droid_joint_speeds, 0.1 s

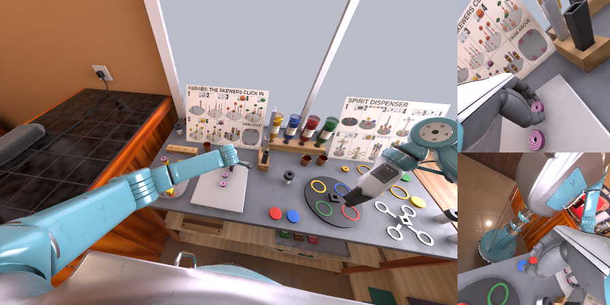R joints 42 59 -35 100 106 -105 -90, 347 -313 202, 0 0 -100, -59 81 0, 10, tips 15 29 124, 16 65 125, 6 44 74. L joints 49 12 -69 72 13 -69 68, 544 63 27, -1 0 -100, -100 -10 1, 22, tips 15 -27 124, 21 -65 125, 4 -64 125. Torso joints 427. Base. Head 9 49. Camera 111 12 622, 65 10 -75, 15 -99 0

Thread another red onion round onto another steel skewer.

[0.00, 0.00, 0.00, 0.00, 0.00, 0.00, 0.00, 0.89, 0.000, 0.000, 0.000, 0.000, 0.000, 0.000, 0.000, 0.000, 0.000, 0.07, 0.13, 0.09, 0.40, 0.10, -0.33, -0.06, 0.94, 0.000, 0.000, 0.000, 0.000, 0.000, 0.000, 0.000, 0.000, 0.000, 0.000, 0.000, 0.000, 0.00, 0.00, 0.00]
